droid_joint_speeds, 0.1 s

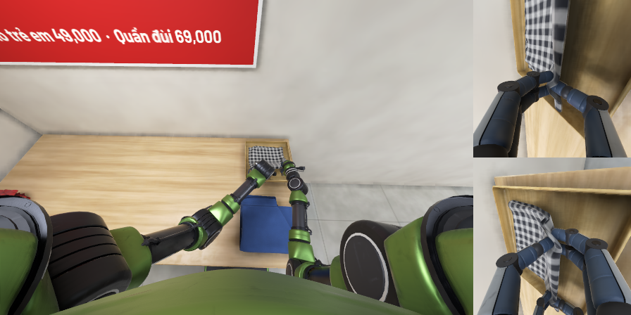R joints 11 -12 98 52 -19 120, 564 -274 861, 58 -1 -81, -81 -13 -57, 0, tips 0 -5 141, 12 7 144, -12 7 144. L joints -44 18 73 -7 -83 44, 562 -127 858, 77 -1 -64, -64 0 -77, 0, tips 0 6 141, 12 -6 144, -12 -6 144. Torso joints 693. Base. Head 0 57. Camera 103 -2 1685, 54 0 -84, 0 -100 0

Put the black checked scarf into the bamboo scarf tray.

[0.00, 0.00, 0.00, 0.00, 0.00, 0.00, 1.00, 0.000, -0.082, 0.056, 0.000, 0.066, 0.039, 0.000, 0.068, 0.035, 0.00, -0.01, 0.04, 0.00, -0.04, -0.01, 1.00, 0.000, 0.080, 0.050, 0.000, -0.079, 0.041, 0.000, -0.068, 0.033, 0.000, 0.000, 0.000, 0.00, 0.00, 0.00]
